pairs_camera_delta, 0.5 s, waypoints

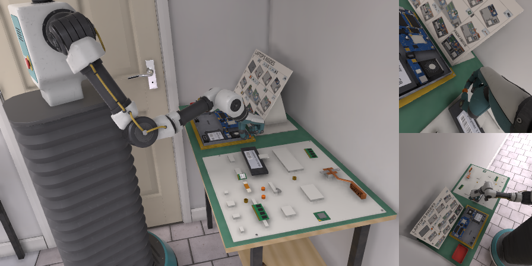R 196 20 1226, 12 86 49, 78 -39 49, 2, tips 18 34 106, 18 58 108, 6 43 69, -10 41 61, -22 40 56. Base. Camera 642, -7 -89 -46

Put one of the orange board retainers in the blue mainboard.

position x=-9 y=-62 z=+123 rotation rx=-1.1 ry=-15.0 rz=-7.5 grip=-2 thumb thumb_x=+0 thumb_y=+1 thumb_z=+0 index index_x=+0 index_y=-2 index_z=-1 middle middle_x=+0 middle_y=+0 middle_z=+0 ring ring_x=+0 ring_y=+0 ring_z=+0 little little_x=+0 little_y=+0 little_z=+0 | base forward=+0 left=+0 turn_left=+0.0
